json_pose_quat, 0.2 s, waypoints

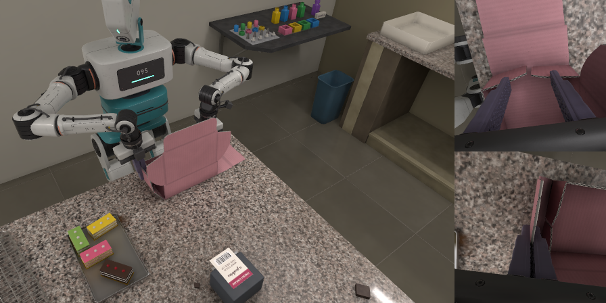R 459 -188 95, 0 11 -99, 2 99 11, 2. L 463 101 81, 0 1 -100, 100 -3 0, 63. Base. Camera 1323 -550 1044, -56 49 -67, 62 78 6
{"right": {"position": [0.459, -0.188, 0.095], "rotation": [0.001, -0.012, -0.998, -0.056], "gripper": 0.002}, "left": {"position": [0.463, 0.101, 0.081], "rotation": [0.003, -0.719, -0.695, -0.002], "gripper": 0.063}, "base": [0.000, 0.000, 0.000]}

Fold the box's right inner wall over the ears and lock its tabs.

{"right": {"position": [0.459, -0.187, 0.095], "rotation": [0.002, -0.011, -0.998, -0.056], "gripper": 0.000}, "left": {"position": [0.463, 0.101, 0.076], "rotation": [0.005, -0.718, -0.696, 0.001], "gripper": 0.048}, "base": [0.000, 0.000, -0.001]}
